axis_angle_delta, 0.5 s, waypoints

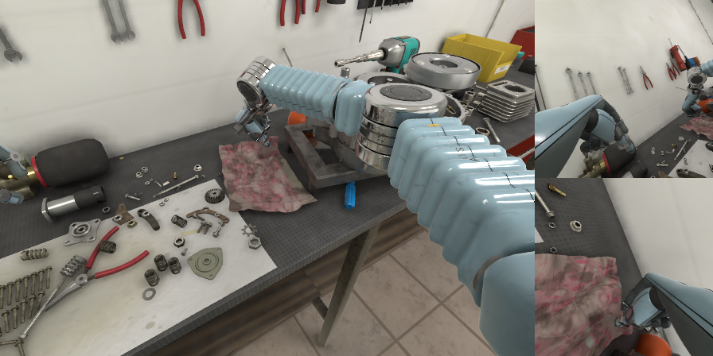R 740 -219 928, -18 -51 -84, 90 25 -34, 0, tips 17 75 126, 19 90 126, 7 68 76, -9 62 65, -21 61 56. L 512 225 1096, 37 -42 -83, -86 17 -47, 3, tips 17 -69 129, 16 -108 127, 7 -69 82, -10 -63 72, -20 -60 62. Head -19 41. Camera 126 -27 1357, 71 -24 -66, -32 -95 0

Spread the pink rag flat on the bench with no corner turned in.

right position: 0.2 0.1 -0.2; thumb: 0.1 1.8 -0.7; index: 0.4 -2.0 -0.8; middle: 0.0 -0.1 -0.6; ring: 0.0 0.1 -0.6; little: 0.0 0.1 -0.5
left position: 0.0 0.0 0.0; gripper: 0.3; thumb: -0.1 0.0 -0.1; index: 0.0 0.1 0.0; middle: 0.0 0.0 0.0; ring: 0.0 0.0 0.0; little: 0.1 0.0 0.0
